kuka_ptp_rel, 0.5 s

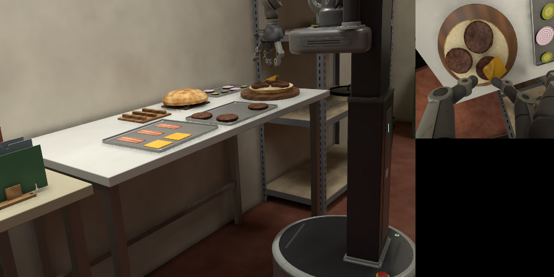R joints 9 32 -35 123 23 39 -43, 406 -281 996, 1 0 -100, 82 -57 1, 28, tips 0 -27 175, 30 125 157, 0 24 178, -30 125 157. Torso joints 884. Base. Camera -424 1677 1252, 51 -81 -28, -86 -51 -8

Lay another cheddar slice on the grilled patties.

PTP_REL {A1 -4.58, A2 -3.36, A3 -0.20, A4 3.83, A5 -1.54, A6 -1.63, A7 2.02}
GRIP(28.8)
